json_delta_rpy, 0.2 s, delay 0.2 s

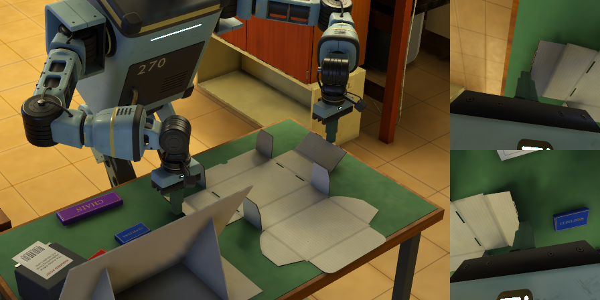R 527 -272 56, -1 -2 -100, -1 -100 2, 0. L 533 257 54, 0 2 -100, -1 -100 -2, 0. Base. Camera 1732 -1093 1145, -66 53 -54, 63 78 0

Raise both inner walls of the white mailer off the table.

{"right": {"position": {"x": -0.9, "y": -13.4, "z": -17.9}}, "left": {"position": {"x": 0.7, "y": 13.0, "z": -17.5}, "grip": 0.01}}
